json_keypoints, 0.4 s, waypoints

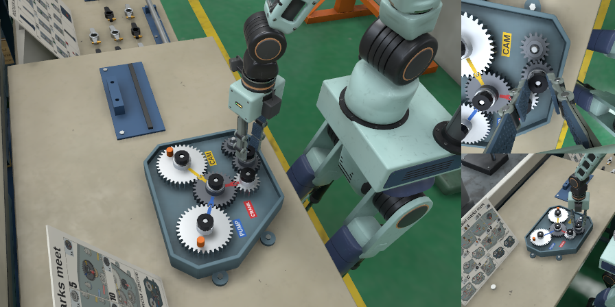R 299 -32 101, 0 0 -100, -91 -41 1, 31. Base. Camera 605 551 828, -27 -60 -75, -94 34 7
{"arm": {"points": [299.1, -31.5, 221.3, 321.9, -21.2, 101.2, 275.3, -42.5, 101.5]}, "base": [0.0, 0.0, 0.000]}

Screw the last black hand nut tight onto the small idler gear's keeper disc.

{"arm": {"points": [298.9, -31.4, 221.2, 329.1, -17.8, 101.3, 269.1, -45.2, 101.2]}, "base": [0.2, -0.2, 0.000]}
